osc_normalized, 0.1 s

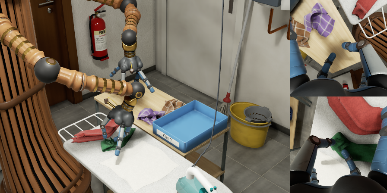R 652 -116 934, -36 -30 -88, 63 62 -47, 35, tips 0 -27 178, 137 0 164, 0 27 178, -142 0 161. L 568 217 1037, 0 0 -100, -15 -99 0, 34, tips 0 27 179, 146 0 157, 0 -27 179, -146 0 158. Base. Camera 1616 -1398 2124, -44 74 -52, 87 50 -2

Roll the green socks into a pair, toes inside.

[-0.003, -0.002, 0.026, 0.057, -0.054, -0.005, 0.54, 0.000, 0.000, 0.000, 0.000, 0.000, 0.000, 0.000, -0.009, -0.001, -0.006, 0.000, -0.005, 0.000, 0.000, 0.000, 0.000, 0.000, 0.000, 0.65, 0.000, 0.000, 0.000, 0.000, 0.000, 0.000, 0.000, 0.000, 0.000, 0.000, 0.000, 0.000, 0.000, 0.000, 0.000]
